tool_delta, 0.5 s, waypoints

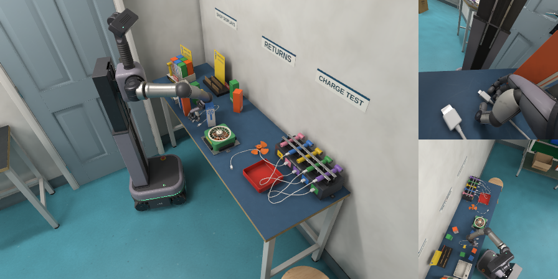R -213 1261 1527, -8 93 -36, -92 7 39, 13, tips 14 21 90, 14 58 91, 6 36 63, -8 34 55. Base. Camera 1260, -6 69 73, 100 9 0

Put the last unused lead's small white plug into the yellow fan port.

R500500500500500500492t501505500i501493501m500500500r500500500 B500500500
